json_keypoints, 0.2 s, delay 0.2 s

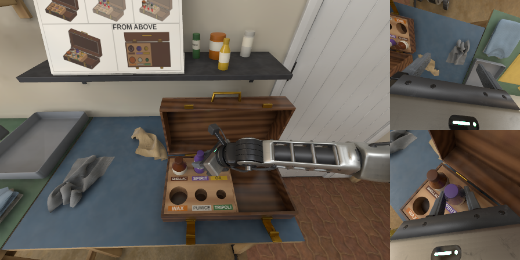R 422 -18 110, 40 54 -74, 80 -60 0, 42. L 291 385 382, 0 0 -100, -3 100 0, 110. Base. Head 0 45. Camera 121 0 559, 71 0 -71, 0 -100 0
{"right": {"points": [374.4, -82.1, 198.8, 397.4, 0.9, 109.7, 447.3, -36.5, 109.4]}, "left": {"points": [291.4, 385.9, 502.0, 289.8, 450.4, 381.8, 293.1, 320.4, 382.3]}, "base": [0.0, 0.0, 0.000], "head": [0.001, 0.787]}

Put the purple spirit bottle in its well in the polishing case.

{"right": {"points": [374.8, -82.1, 187.8, 399.5, -0.3, 98.7, 446.0, -35.3, 98.5]}, "left": {"points": [291.4, 386.0, 502.0, 289.8, 450.4, 381.7, 293.1, 320.5, 382.3]}, "base": [-0.1, 0.0, 0.000], "head": [0.001, 0.785]}
